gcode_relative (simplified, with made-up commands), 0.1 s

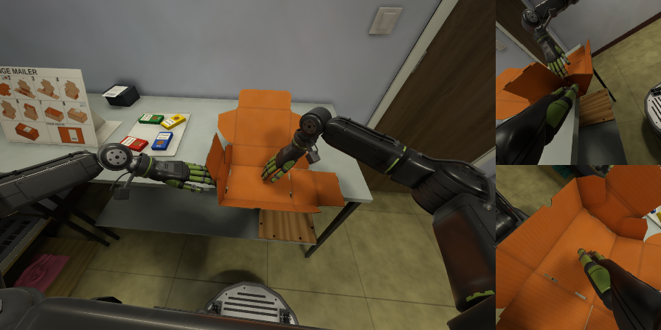R 496 -108 854, -1 -40 -92, 5 92 -40, 29, tips 56 104 74, 27 143 96, 6 152 103, -18 144 97, -40 124 84. L 395 239 856, 3 -10 -99, -35 93 -10, 28, tips 55 -104 74, 27 -142 99, 4 -151 104, -18 -145 97, -39 -121 88. Base. Head 6 49. Camera 99 10 1350, 66 7 -75, 10 -99 0

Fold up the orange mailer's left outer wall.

T1 G91 G1 X0.0 Y0.0 Z0.0 A0.0 B0.0 C0.0 S13.6
T1 M100 (middle) -1.0 0.6 0.7
T2 G91 G1 X5.7 Y-9.3 Z1.6 A0.3 B0.1 C-1.3 S29.8
